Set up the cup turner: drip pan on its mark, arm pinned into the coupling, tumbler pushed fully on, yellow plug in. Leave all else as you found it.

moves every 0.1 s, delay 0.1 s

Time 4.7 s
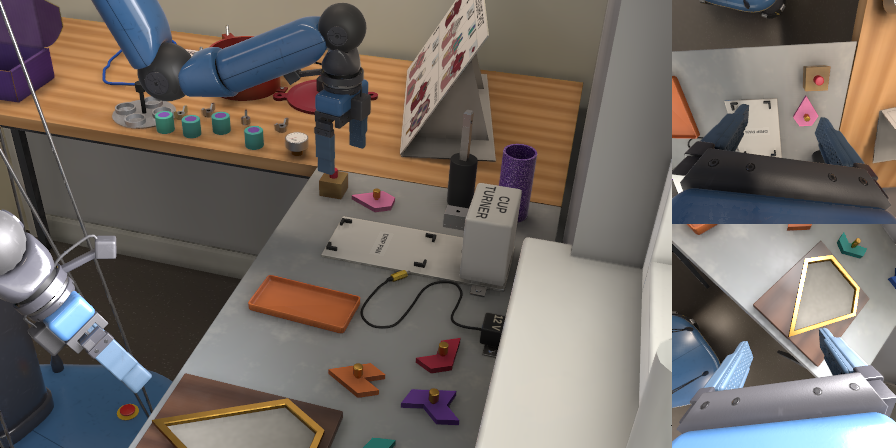C534 R435678436553585501553467422094e343646485 L503672557500600500552500585094e429639574

hold
B502501502
B507505507
B514510513
B520514519
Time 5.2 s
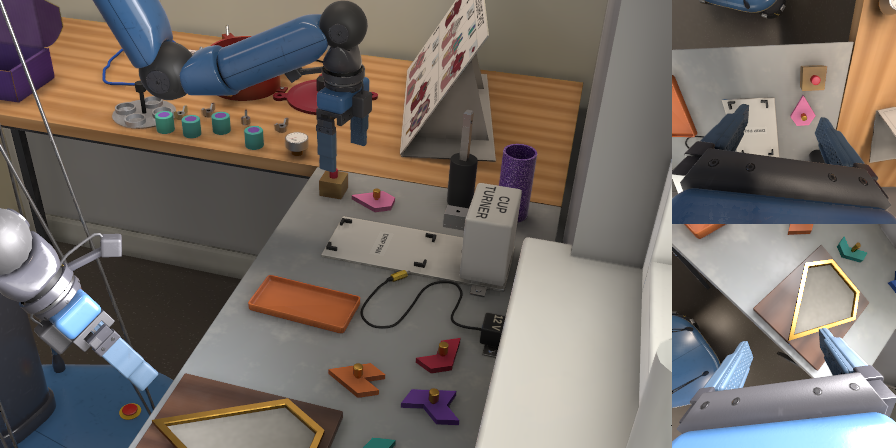C534 R438678438554584502554467422094e345646485 L504671560501600500551500586094e430639575

R504501501 B526518524
B530522528
B532524531
B533524532
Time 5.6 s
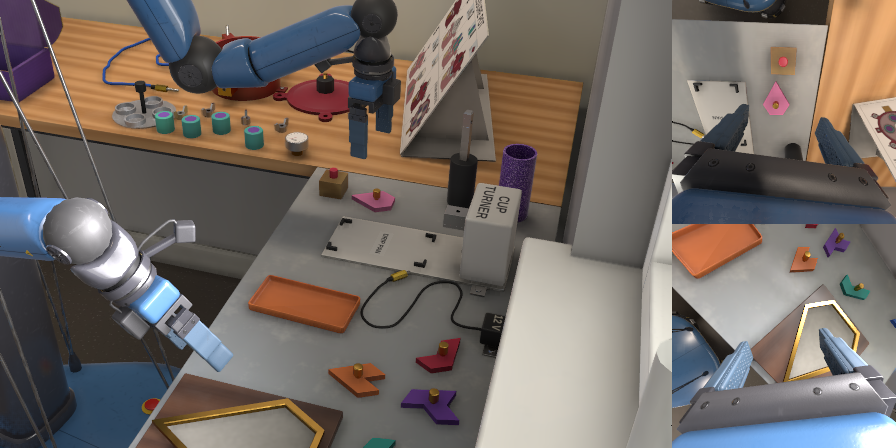C534 R462678446553585506560467427094e362646486 L518672573500600500544500590094e441639581

B532523532
B530522530
B527520527
B524517523
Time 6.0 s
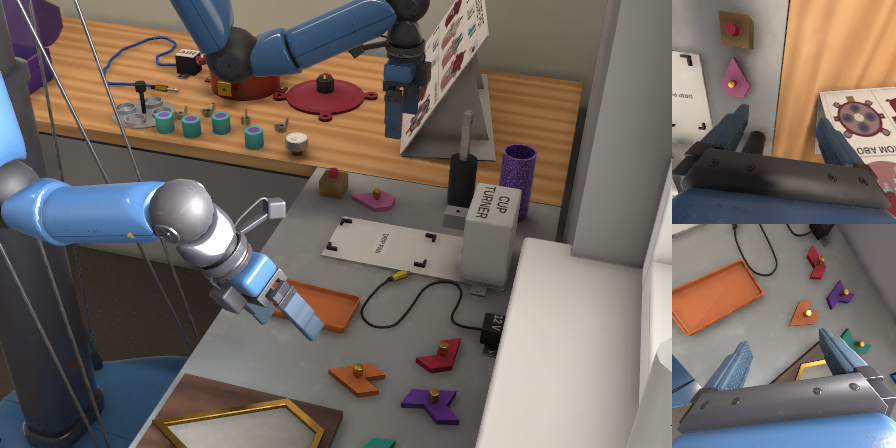C534 R488678459552585511567467433094e386646489 L532672591500600500535500593094e455639592

B519513518
B512508512
B505504506
hold
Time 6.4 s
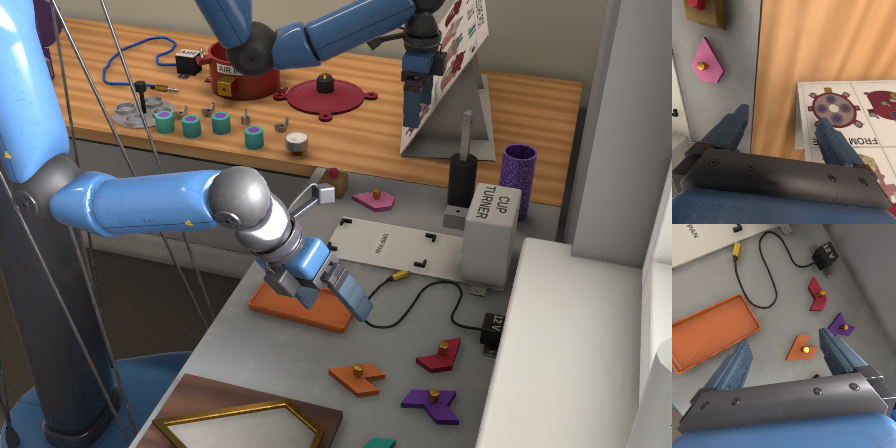C534 R502678467551585513570468436094e399646492 L539672601500600500531500595094e462639599

hold
hold
hold
hold
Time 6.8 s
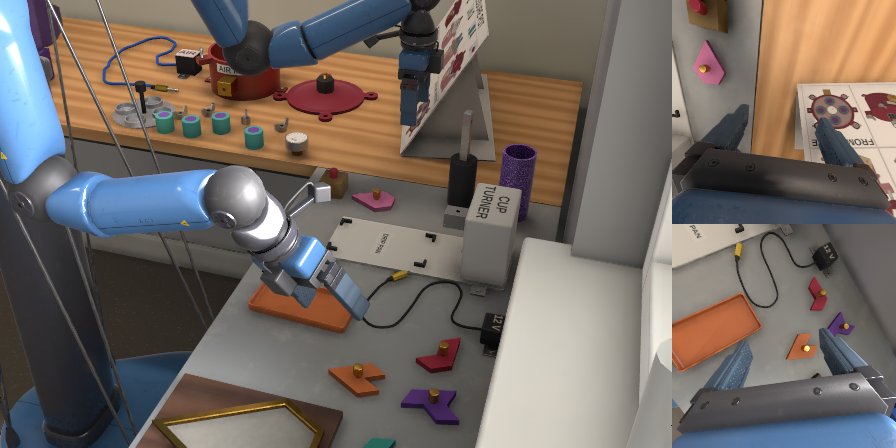C534 R500678467552584513570467436094e400646493 L538671600500600500531500595094e462639599

hold
hold
hold
R496500506498497500500 L495499493498500496460
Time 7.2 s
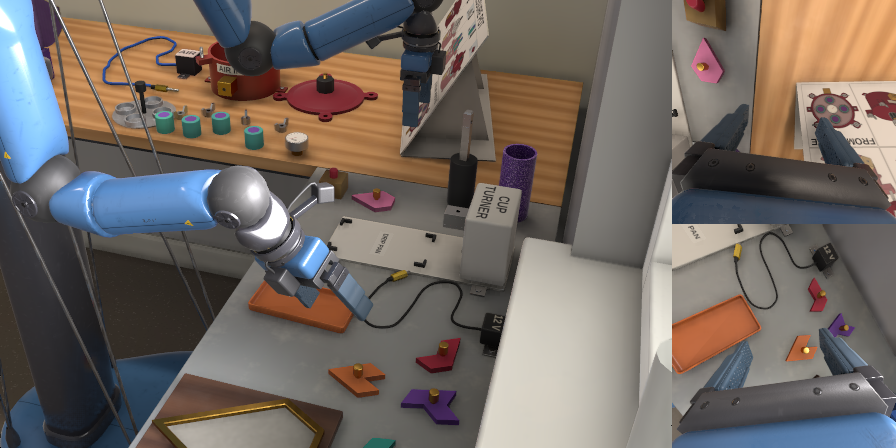C534 R501678467552585513570467436094e400646493 L539672601500600500531500595094e463639599

R493500512494493500500 L492501487496501491460
R491501515488487500500 L494503483493502482460
R490501516483481500500 L497503479490503474500
R491501514480478500500 L501501478487503469460
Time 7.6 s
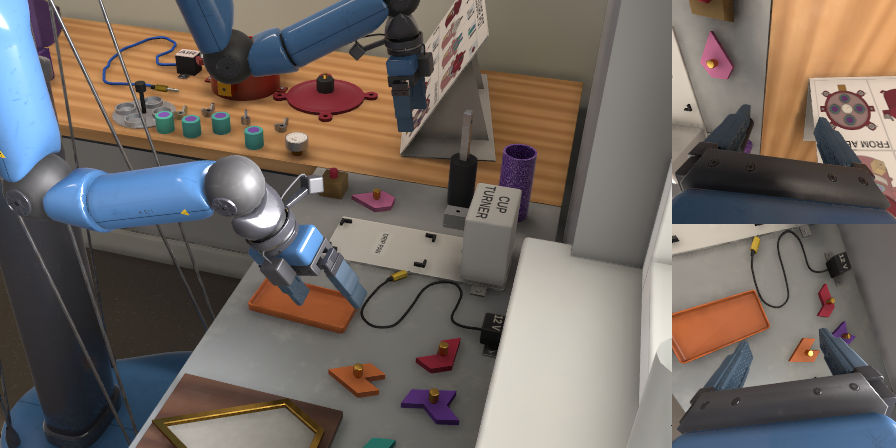C534 R498679472550586510578460452094e397646494 L537673594520598492533501594083e453642599

R492502512478476501500 L505497478486504467460
R493503511478475501500 L509494477486504466468
R494503510478475500500 L513491476486503466500
R495503510478475500500 L517488474486503466500
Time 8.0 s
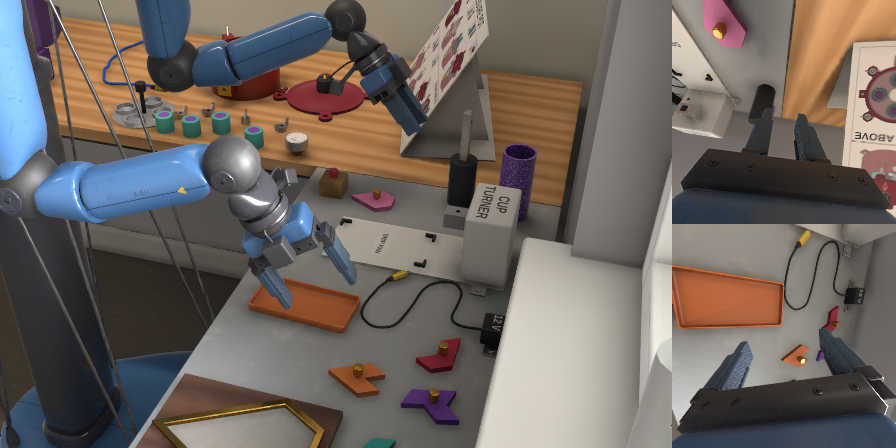C534 R494680478548588497588452505094e390646496 L540671583566568470540502592029e423646598

R495504509478475501500 L519487473486503467500
R495504509478475501500 L521490472489503473500
R495504510478476500500 L522495473492502480500
R495505511478476500500 L517499481495500488500
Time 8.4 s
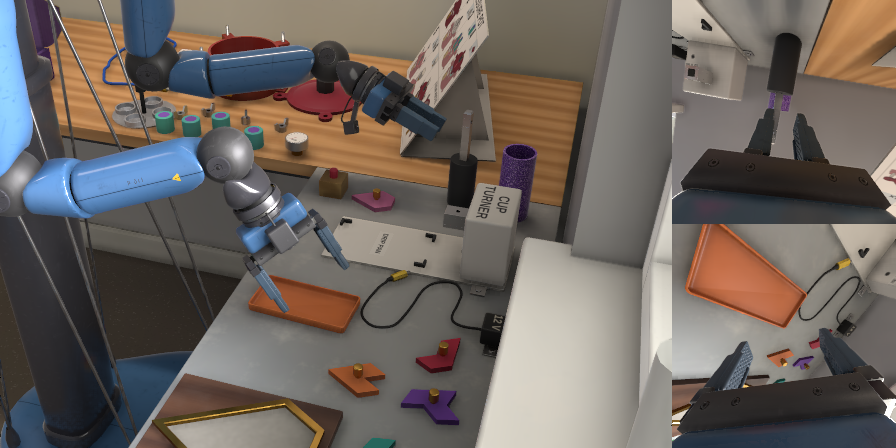C534 R492681482550586487579461547094e386646497 L548666572584534459544500590029e418646598

R495506511478475501500 L508502491
R494506512478475501500 L503501496
R493507514479476500500
R492510516482479500500
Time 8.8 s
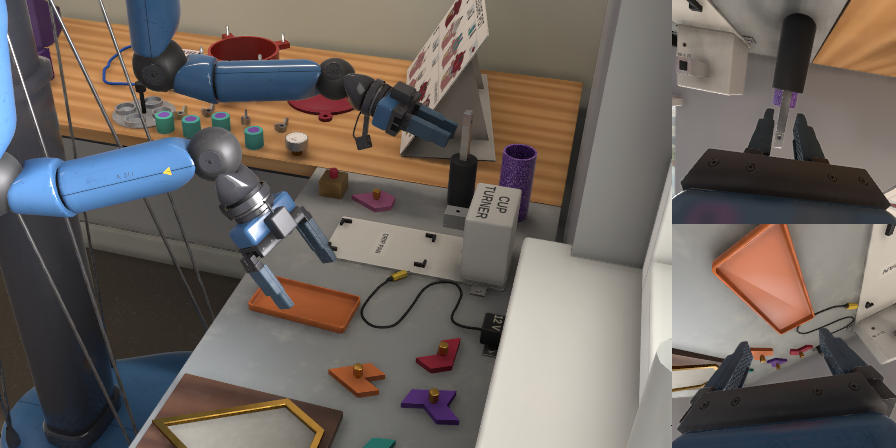C534 R490684487556580479554484582094e379645495 L551667568587527458544500590029e421646599

R492510516486484500500
R494508512492491500500
R497505507
R499502503
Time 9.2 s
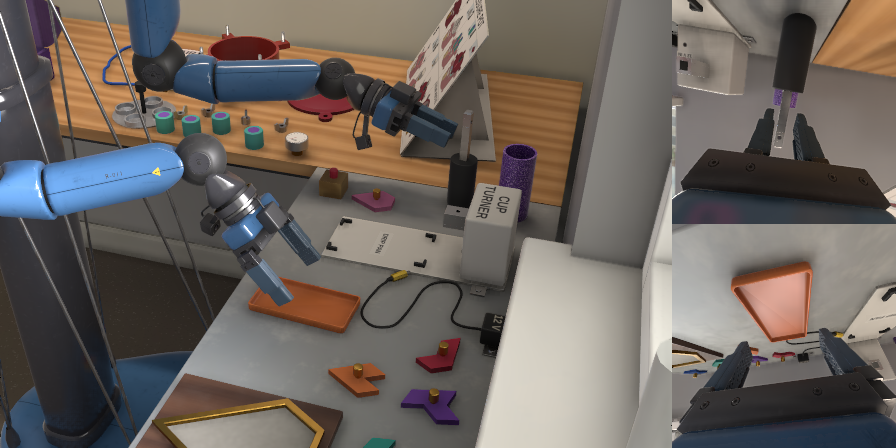C534 R487688493560576476536500593094e373644492 L551667568587527458544500590029e421646599

hold
R500500500500500500500
hold
R500501500
R503508499
R506515498
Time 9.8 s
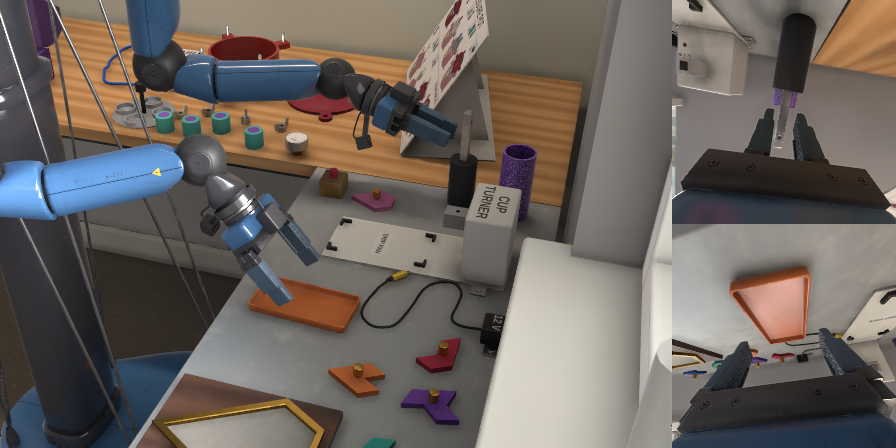C534 R487689493560576476536500593094e373644492 L551667568587527458544500590029e421646599

R507517497
R506516497
R504511498
R502505499
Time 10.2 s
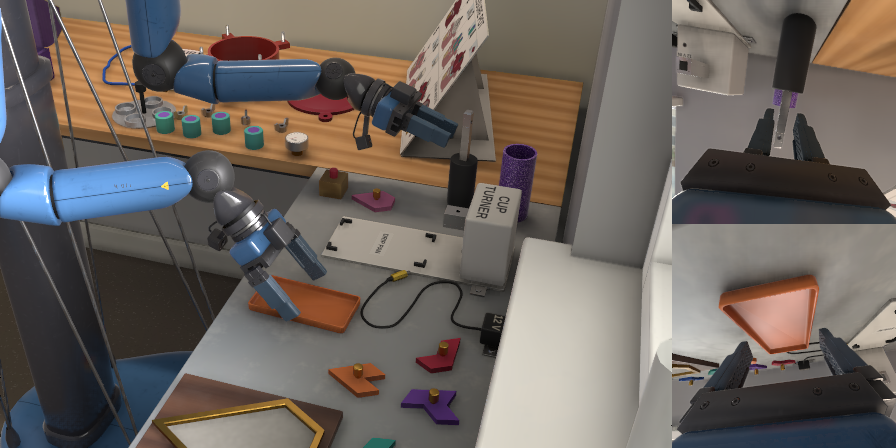C534 R490695492560576476536500593094e376644493 L551667568587527458544500590029e421646599

R501502500
hold
hold
R500499500500500500481
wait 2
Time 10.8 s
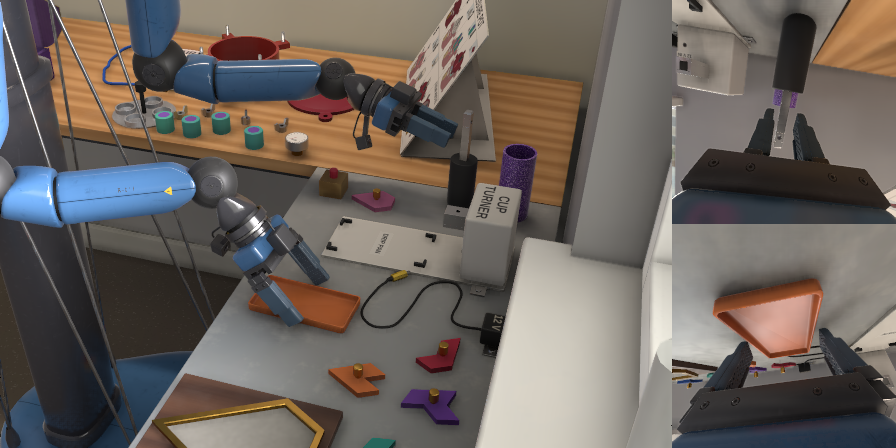C534 R490697492560576476537500593094e376644493 L551667568587527458544500590029e421646599

R500500500
hold
hold
hold
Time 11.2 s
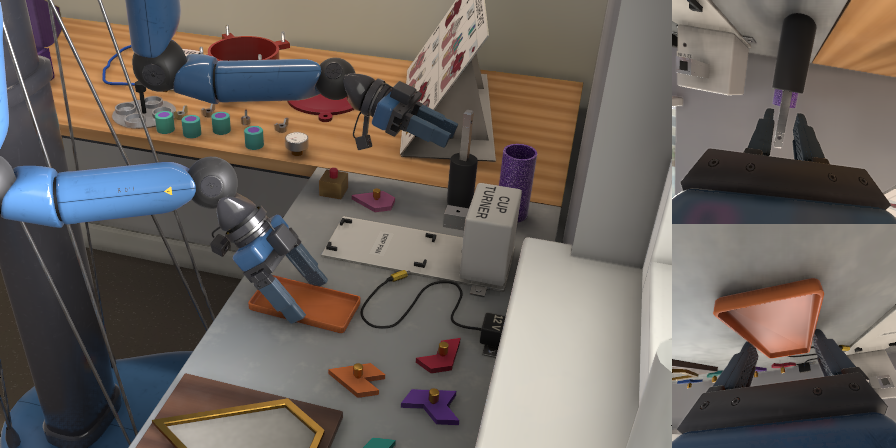C534 R490697492560576476537500593078e376644493 L551667568587527458544500590029e421646599

R500498500
R500491500
R501484501
R504484505500499500500
R510486511501499500500
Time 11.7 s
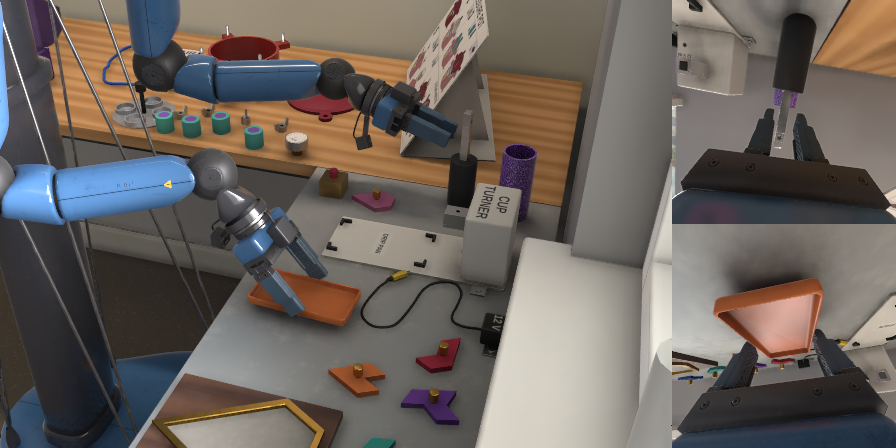C534 R491692492560576477536500593078e376644493 L551667568587527458544500590029e421646599

R521490525503499501500
R531493538504498501500
R538495546505497501500
R540496550505497500500
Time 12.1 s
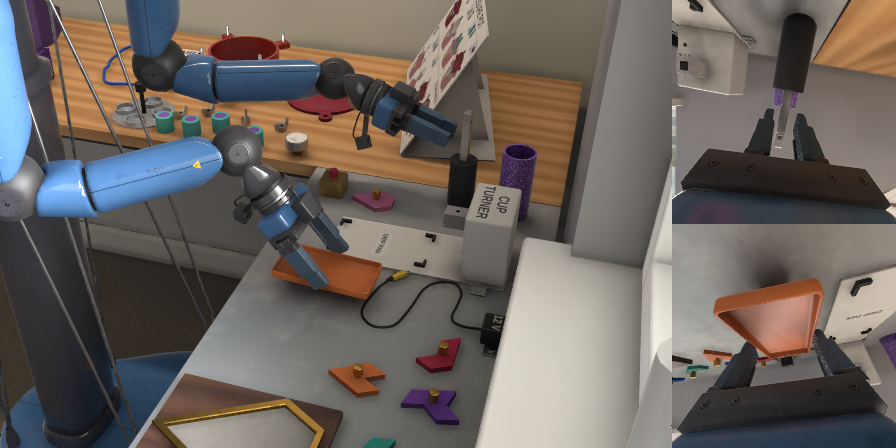C534 R501689505560578481534496594078e387646494 L551667568587527458544500590029e421646599

R539497552505497500500
R536499549504498500500
R527501539503499500500
R518503527
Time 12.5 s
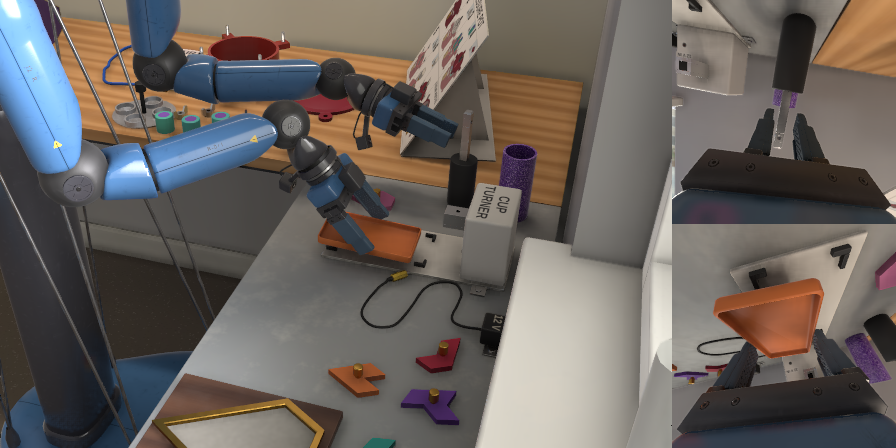C534 R518688526560579488531491594078e407645501 L551667568587527458544500590029e421646599

R509505513
R502504504
R499502500
hold
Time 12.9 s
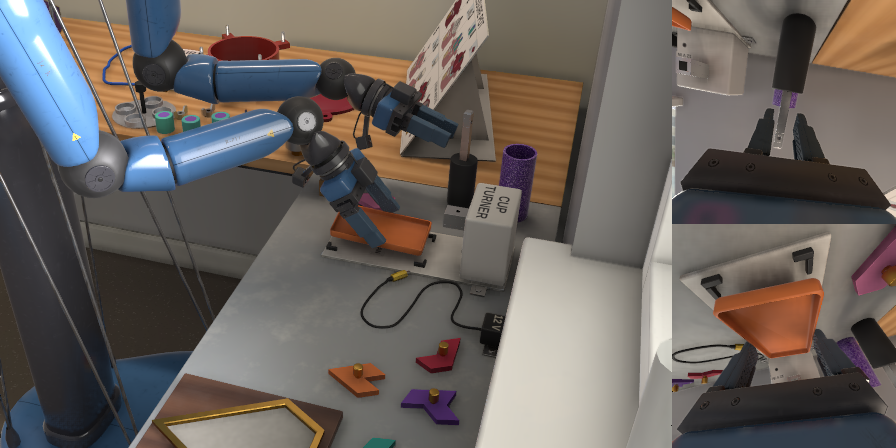C534 R521690532560579489531490595078e413643505 L551667568587527458544500590029e421646599

hold
hold
R500502499 L508502496500501500500
R500504499 L516504491500502500500
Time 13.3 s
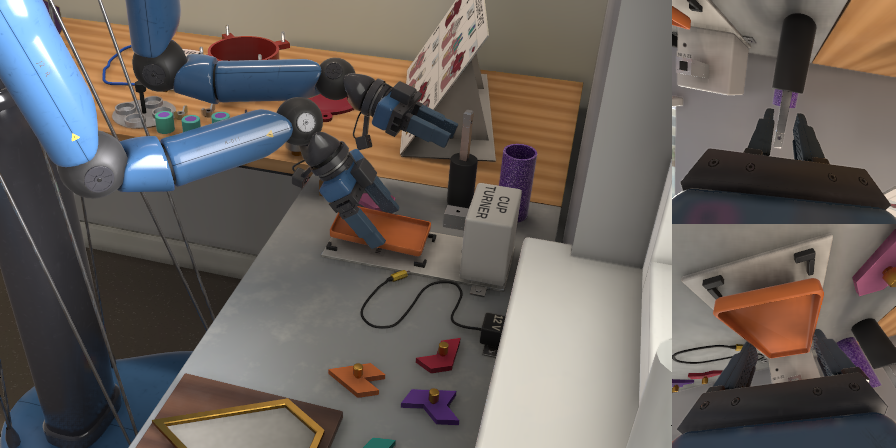C534 R521691532560579489531490595078e413643505 L552667568586527457544500590029e422646599

R500505499 L518505490
R500506500 L516505491
R502504499 L511504494
R504501499 L505502497
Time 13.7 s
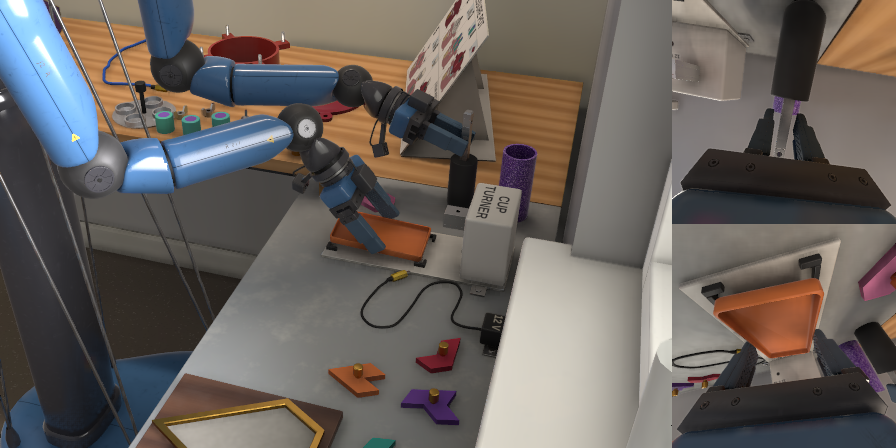C534 R521693531560579489531490595078e413643505 L559669564586527456545500589029e429646598

R502501498499500498500 L501500499
R499502498498500496500
R498501497
R497501497499500499500
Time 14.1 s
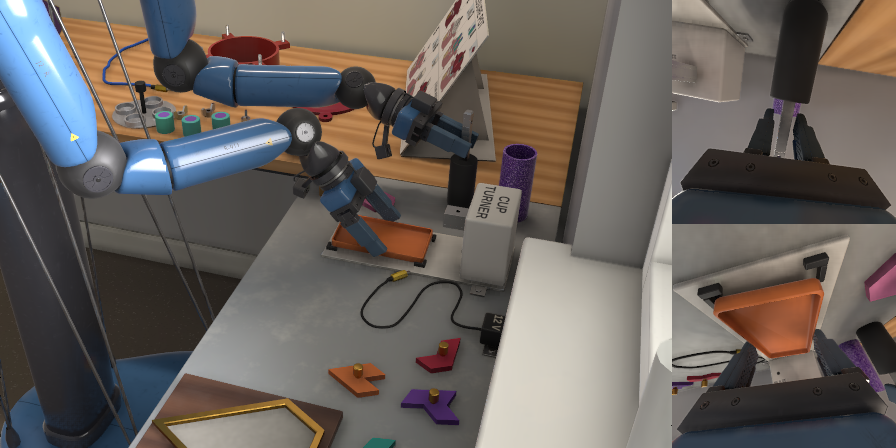C534 R522694531563577487531490595078e413643505 L560669564586527456545500589029e430646598

R498502498495500501500
R498504498492500502500
R498504499493500502500
R498503499496500502500
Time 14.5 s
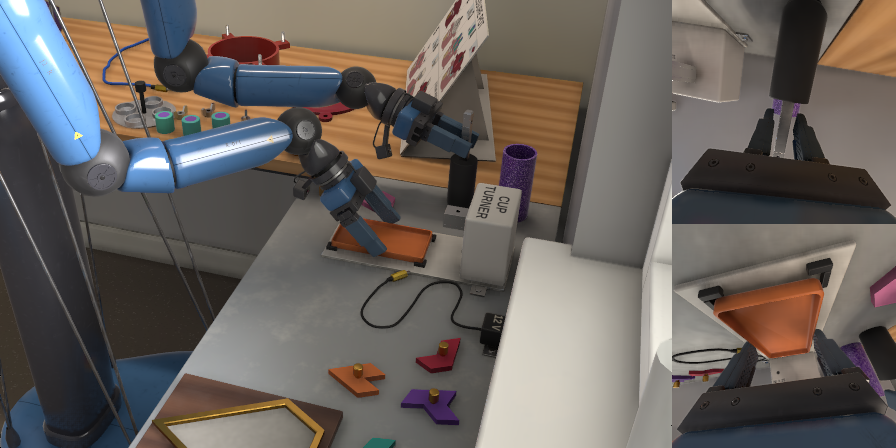C534 R522695531562576481531498595078e414643506 L560670564586527456545500589029e430646598

R499502499498500501500
hold
hold
hold
R499500499500500500510 L500500500500501500471
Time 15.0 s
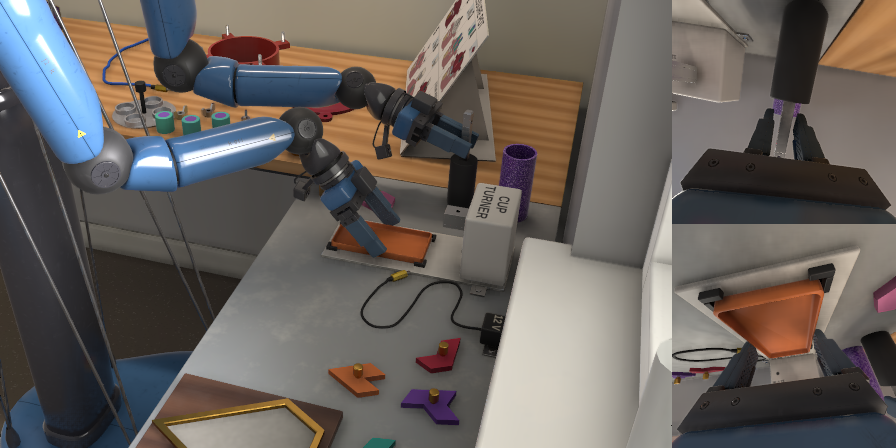C534 R522695531561576480531500595078e415643507 L560670564586527456545500589029e430646598

R500500500
L500499500500501500500
hold
hold
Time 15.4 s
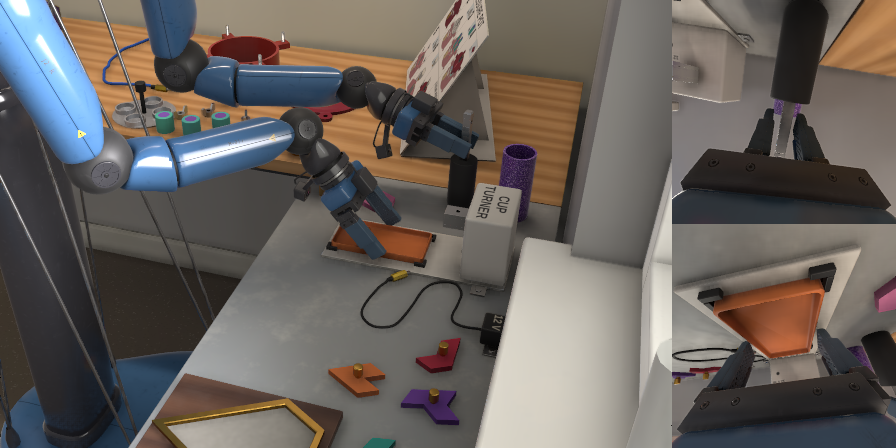C534 R522695531561576480531500595088e415643507 L560669564585527455547500588027e431646598

R499498501 L500500500
R495494502
R491489502 L500499500
R488486499500499500500 L500493500
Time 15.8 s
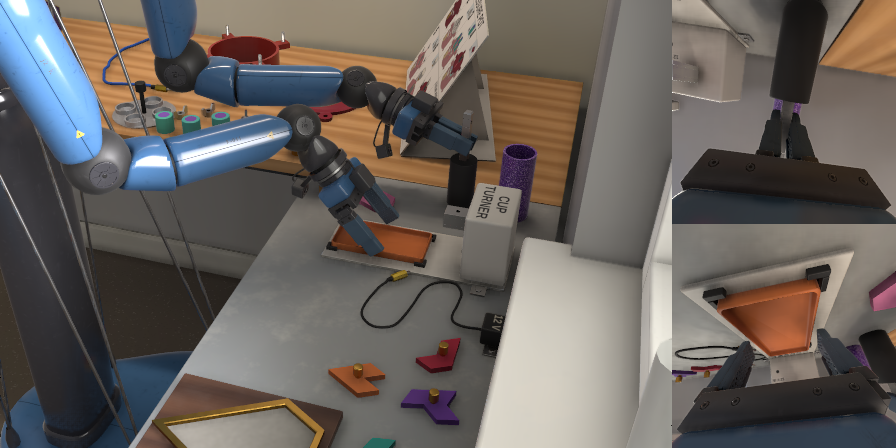C534 R520693531561576480531500595088e414643507 L560669564585527455547500588013e431646598

R485484494500498500500 L499487499501501500500
R479482482500496500500 L496487496500503503500
R472482470499495501500 L493490491500506507500
R468483462499494500500 L487492484501510514500
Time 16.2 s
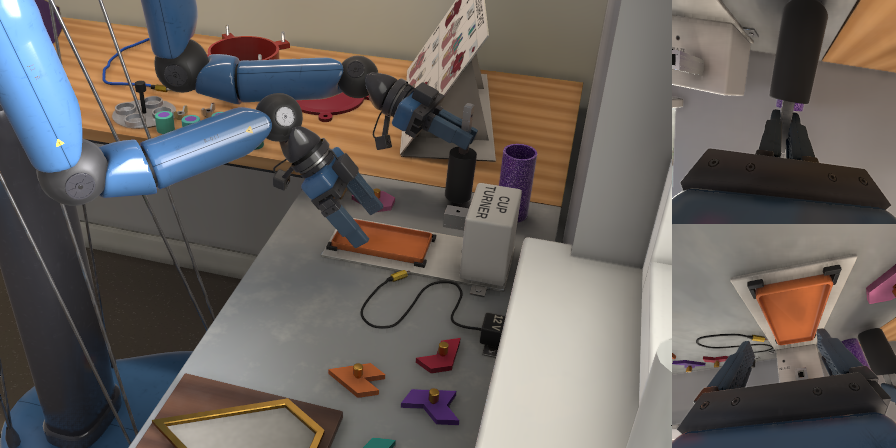C534 R513686526562577483527500596088e406645502 L559666563582531452550502587013e431646598

R468484459500495500500 L482494478502513521500
R471485463500496500500 L478497475504514526500
R477487470 L476501475506513529500
R486492481 L475505476509510531500
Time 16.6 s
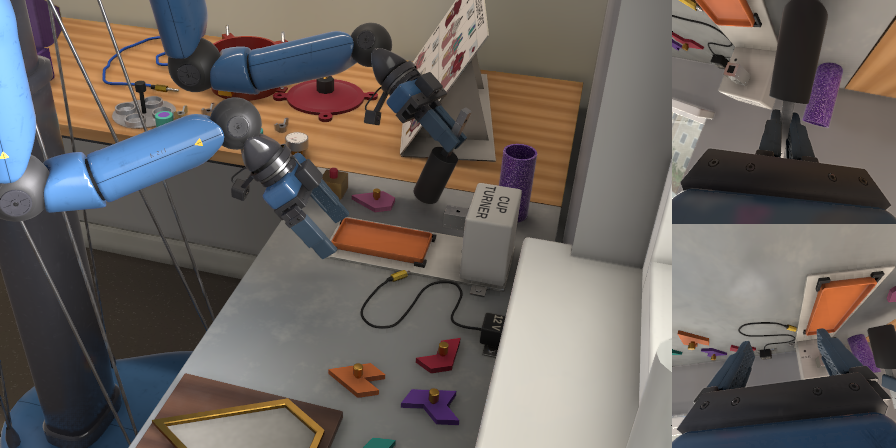C534 R499679510563577488520500598088e389646494 L550664553557557441562517577013e437645597

R493496491 L475507477512507531500
R498499496 L474510478515504530500
L474512479517501529500
L474514480520498527500
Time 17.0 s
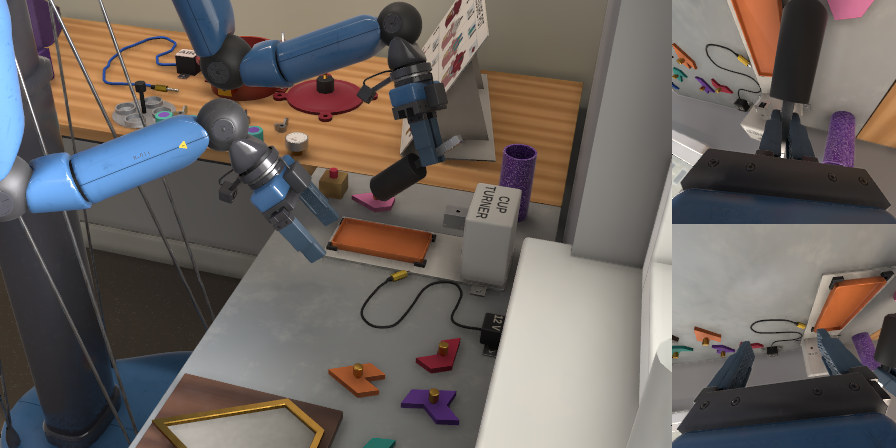C534 R496678506563577487520500598088e383645493 L539668544520585452557530577013e452642592

R499499500 L475516480522497525500
L476518481524495522500
L477519483525493519500
L480518486524492515500
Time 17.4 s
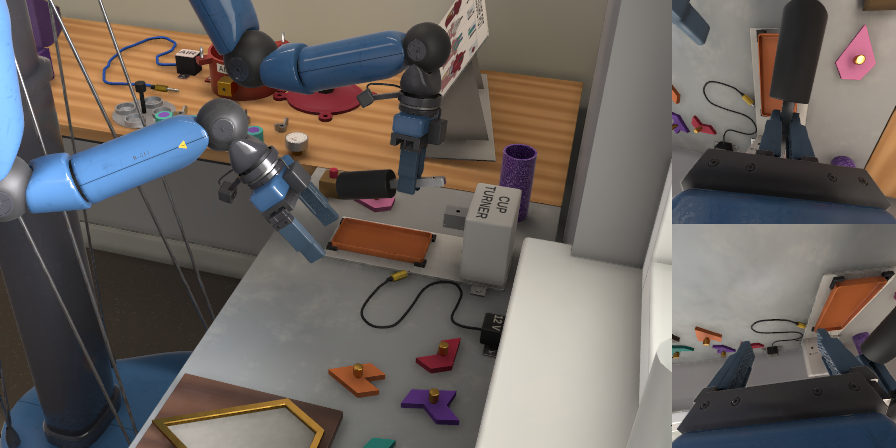C534 R496677506563577487520500598088e383645493 L529676535488598484542519589013e464636581

L485516489520493511500
L492510492513496507500
L499504495506498503500
R500500501 L503501498
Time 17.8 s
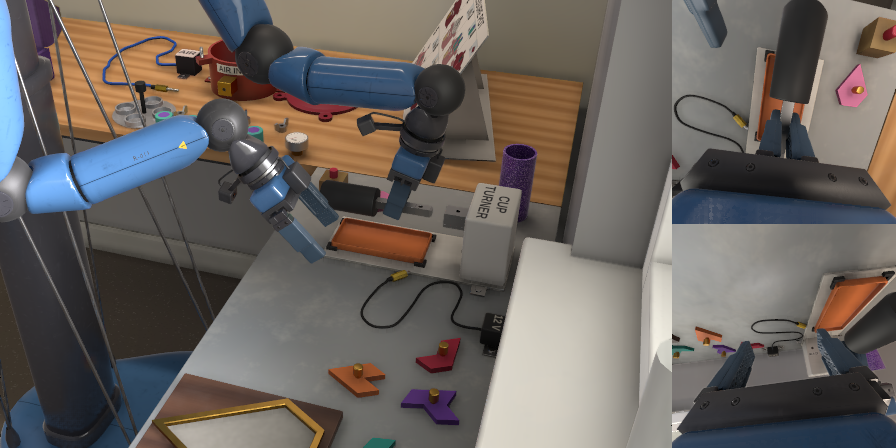C534 R496677506563577487520500598088e383645493 L524682531475596508532500595013e471629570

L504500499
L504499499
L504499499500500501500
L503499499
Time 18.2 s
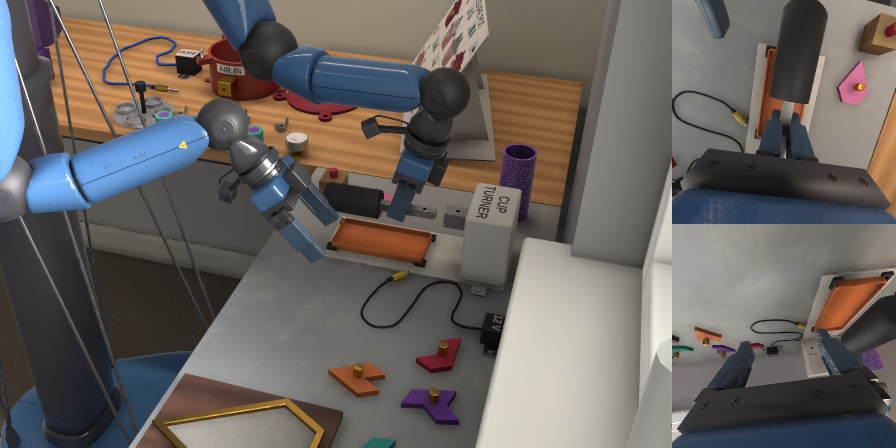C534 R496678506563577487520500598088e383645493 L525682530475596509532500595013e473627568

L503499499
hold
L500499500
hold
hold
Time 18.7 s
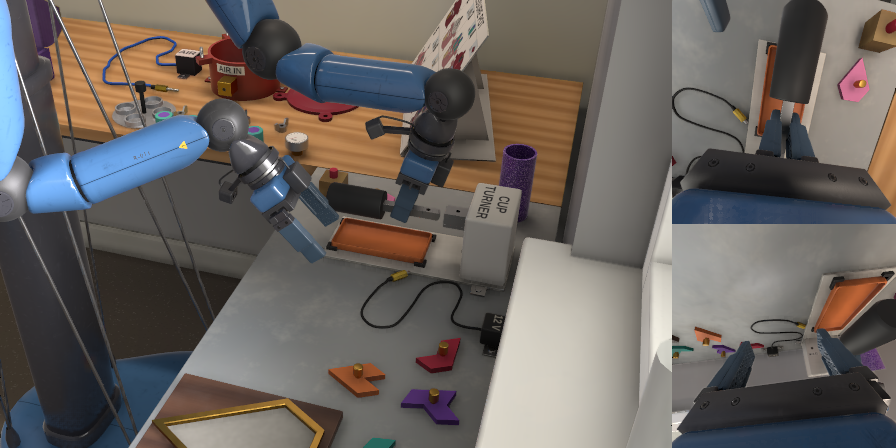C534 R496678506563577487520500598088e383645493 L526682530474596509532500595013e474626568

L501499499
L503499499
L505499499500499500500
L505499498
L505499498
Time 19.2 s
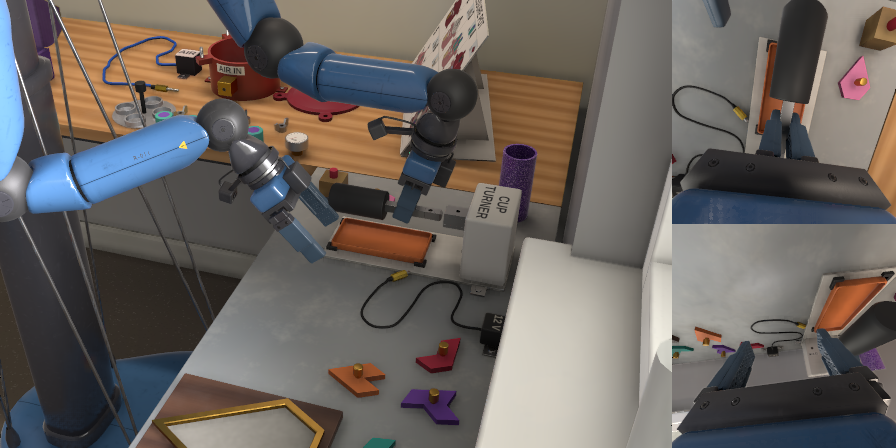C534 R496678506563577487520500598088e383645493 L528683529474596508531500595013e475625567

L504498499
L504499499
L505499498
L506499498
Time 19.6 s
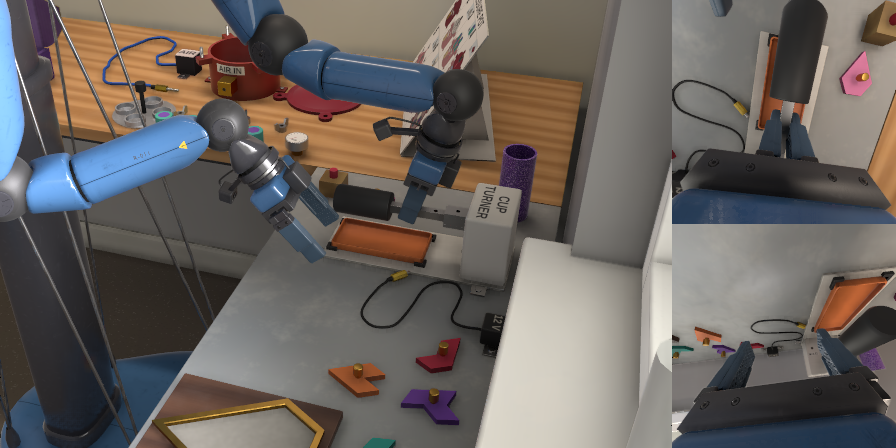C534 R496678506563577487520500598088e383645493 L530682529474596508531500595013e477623566

L505499498
L504499499
L505499499
L505499498
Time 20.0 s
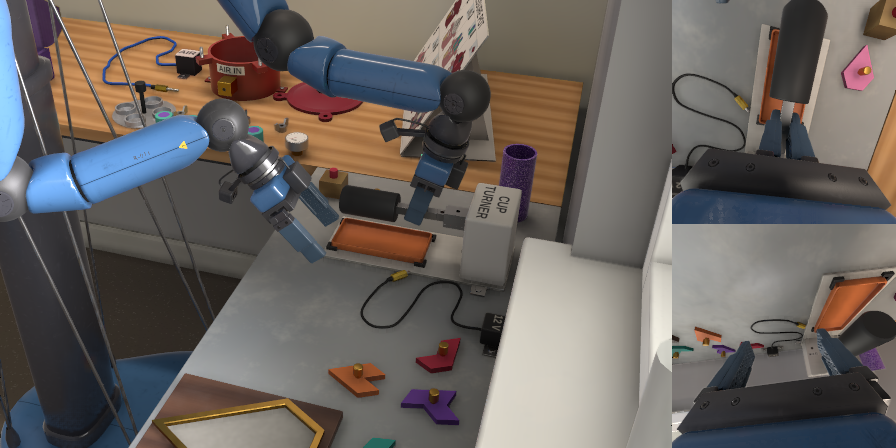C534 R496678506563577487520500598088e383645493 L532682528474596508531500595013e479621565

L505499498
L505499499
L505499499
L505499498
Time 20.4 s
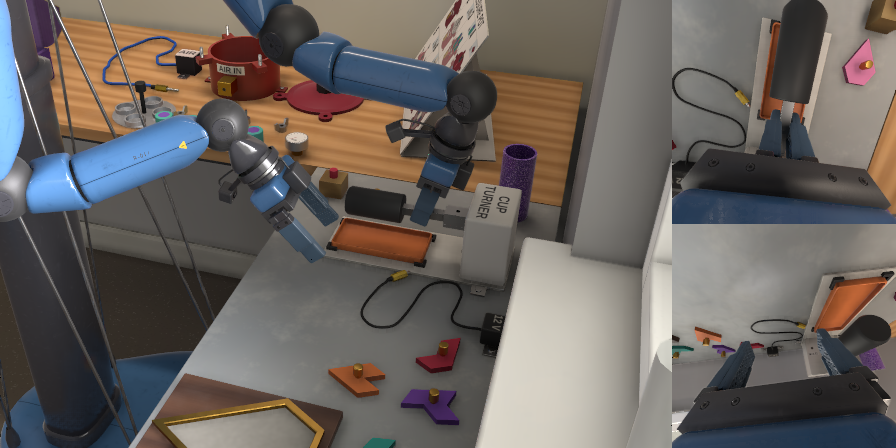C534 R496678506563577487520500598088e383645493 L535682527474596508531500595013e482618564

L505499498
L505499499
L504499499
L505499499
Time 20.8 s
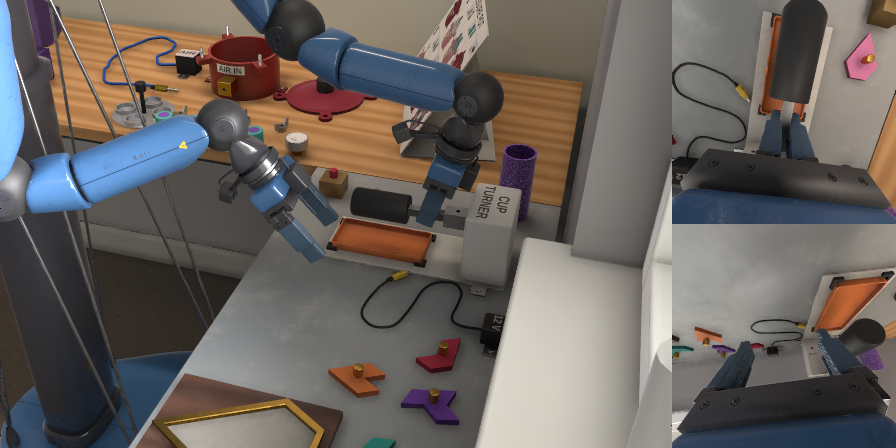C534 R496678506563577487520500598088e383645493 L537682526474596508531500595013e484616563

L505499499
L503499499
L503499499
hold
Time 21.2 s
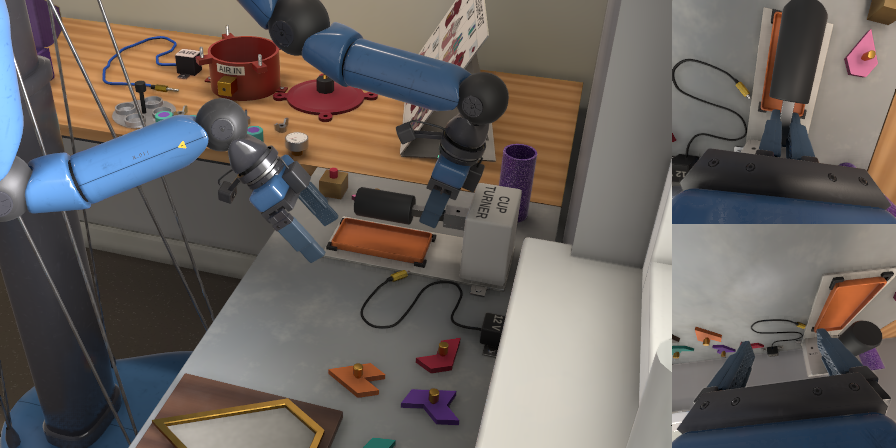C534 R496677506563577487520500598088e383645493 L538682526474596508531500595013e486613562

hold
R501500500500500500460 L501499500500500500540
R501500500500500500460 L500499500500500500540
R500500500500500500460 L499499500500500500540
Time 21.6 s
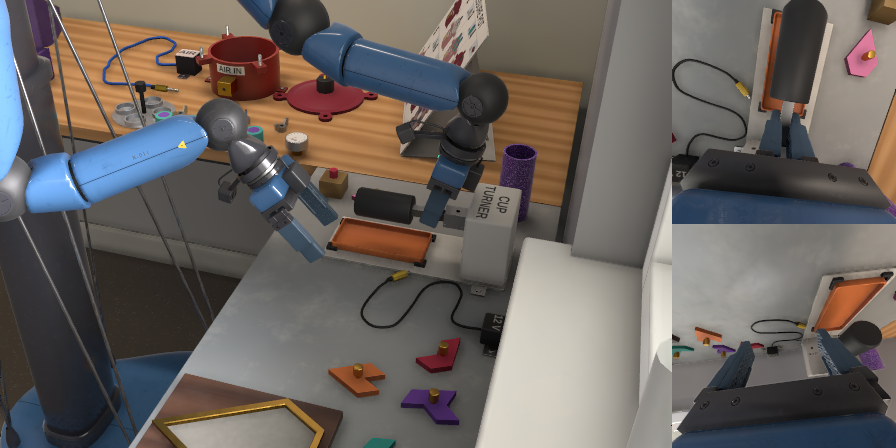C534 R496677506563577487520500598088e383645493 L538682526474596508531500595013e486613562

R499499501 L499499500500500500540
R499498510500498500500 L499500500500500501540
R498497522500496500460 L499498500500500501540
R498499539499487501500 L502492500
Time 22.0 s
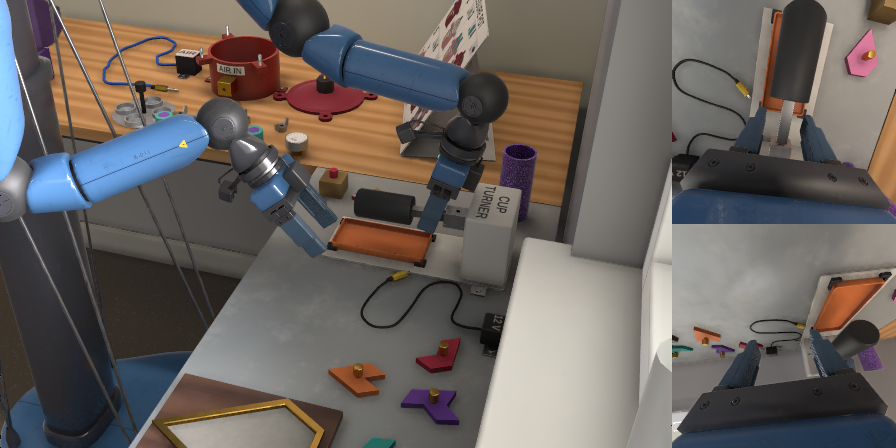C534 R496677509563577488518500598055e384645493 L538682526474596508531500595054e486613562

R497502553499477502500 L504485500
R497505556499470503500 L506481500499500498500
R498507552499466503500 L508481503497501497500
R499506547499464503500 L512482512493503493500
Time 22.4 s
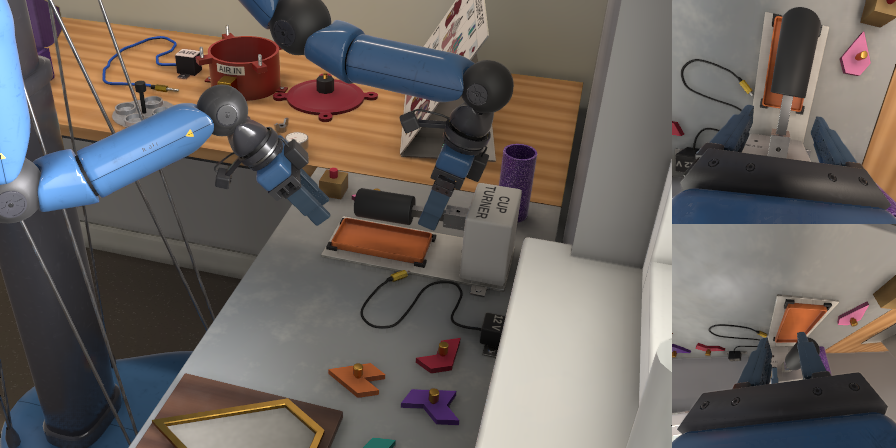C534 R495678528562578505489502599037e387646493 L540677526475596508531501595082e486613562

R500505543499464503500 L516483520488505488500
R500503541499464503500 L518484527482506483500
R501501539499465502500 L520483531479507479500
R502499541499465502500 L519481532477508477500
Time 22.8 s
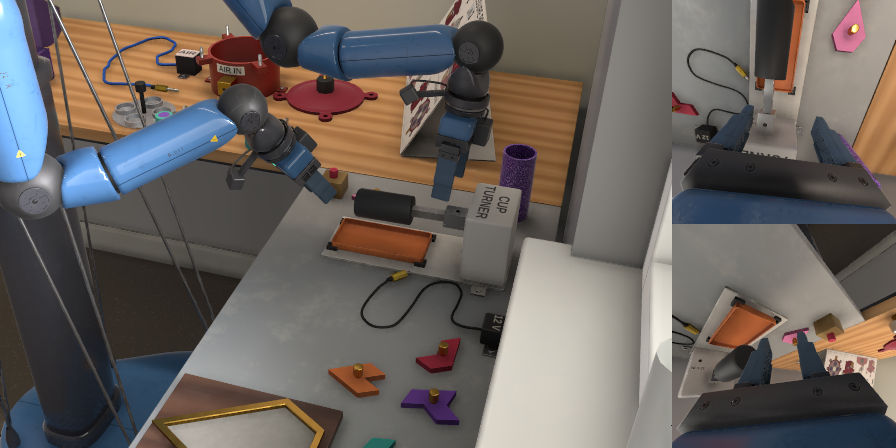C534 R495681547547581534439502579037e395646496 L546669533492599491538511592082e480624573

R504498542499465503500 L517480531477508477500
R506498542499471503500 L515479529477508477500
R508500540499479502500 L514477528476509476500
R506501528499488501500 L511474528476509476500
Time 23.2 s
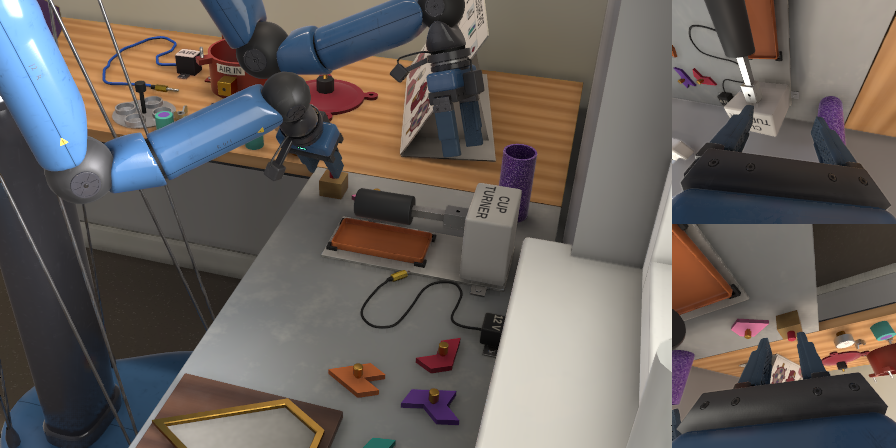C534 R497680568520584551407500537037e415643506 L555659548525585453558526577082e465637592

R503501513 L507473528476508477500
R501500504 L503474528479506479500
L501476527484505483500
L500485519490503490500
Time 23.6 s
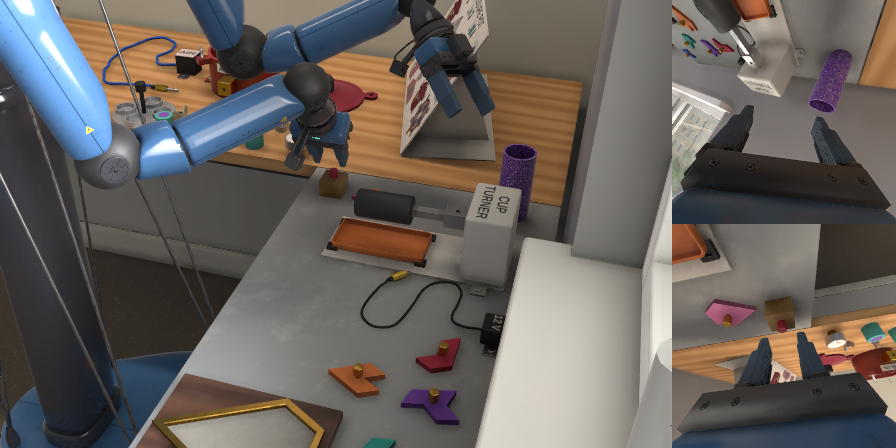C534 R499681574516584551405500530037e418642508 L557649559540557428573528562082e458640599

L500494510496501496500
L500498504
hold
hold
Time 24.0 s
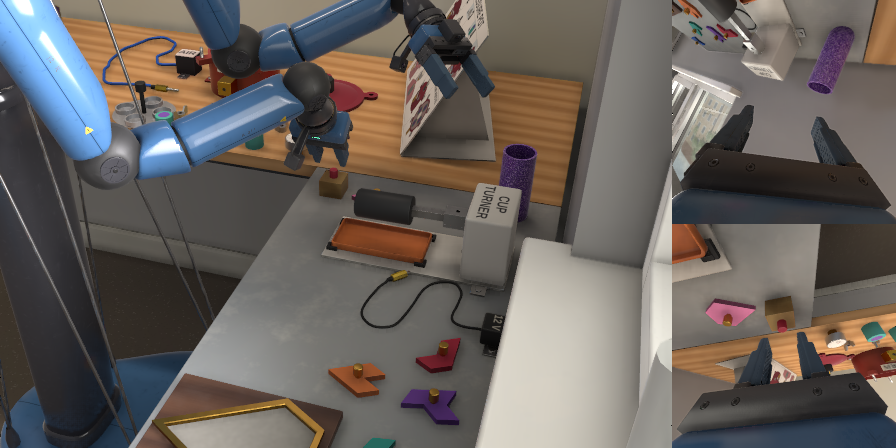C534 R499681574517584552405500531037e418642508 L557645565543546422578526558082e456641602

hold
R500506501
R501513502
R501516503
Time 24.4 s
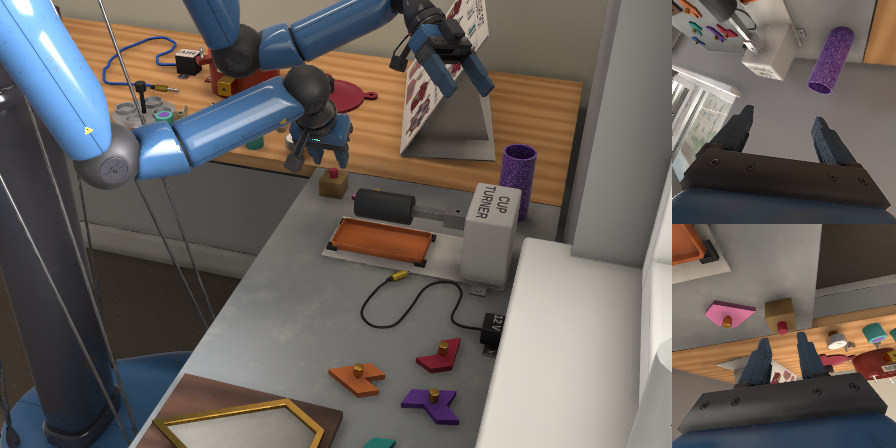C534 R499683574517584551405500531037e418642508 L557644565543547422577526558082e456641602

R502515504
R501511504 L500500500
R500506503
R500502501
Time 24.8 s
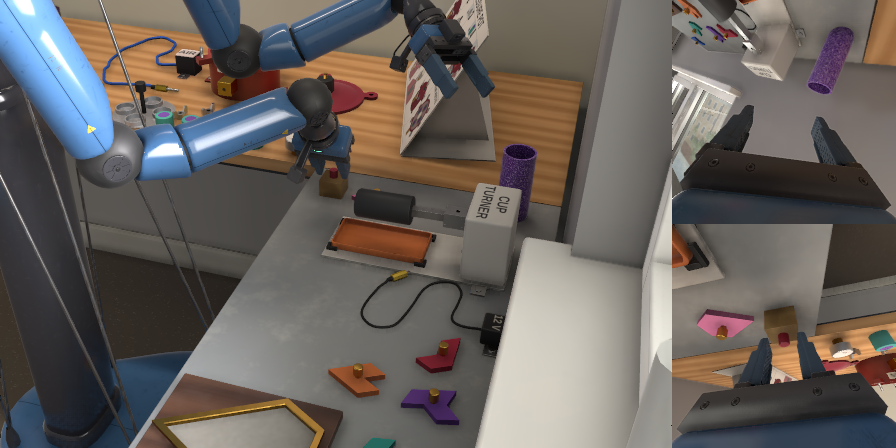C534 R499689576517584552405500531037e418641509 L557645565543547422577526558082e456641602

hold
hold
R500500500500500500463
hold
R499500500
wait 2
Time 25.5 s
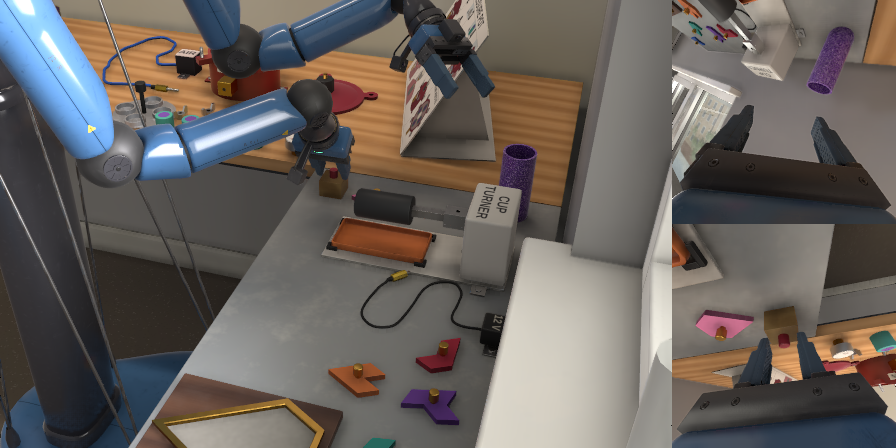C534 R499689576517584552405500531036e418641509 L557645565543547422577526558082e456641602

hold
hold
R500499500
R500494500
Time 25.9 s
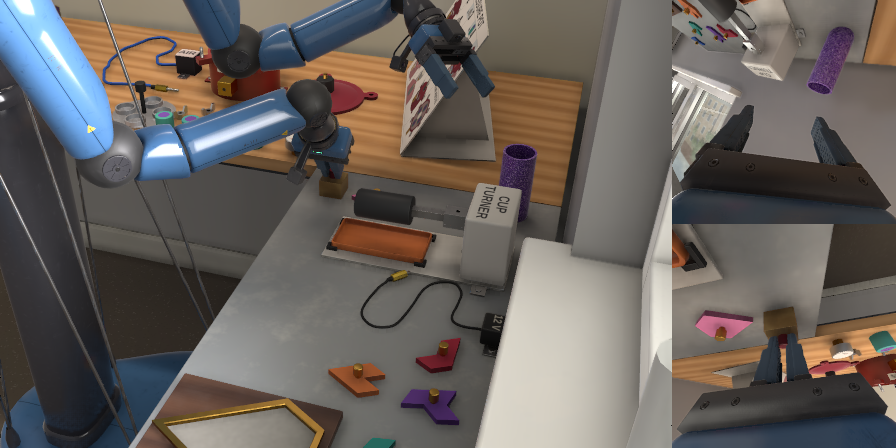C534 R499689576517584552405500531013e418641509 L557645565543547422577526558082e456641602

R500488500
R500482500
R500479500
R502480499500501500500
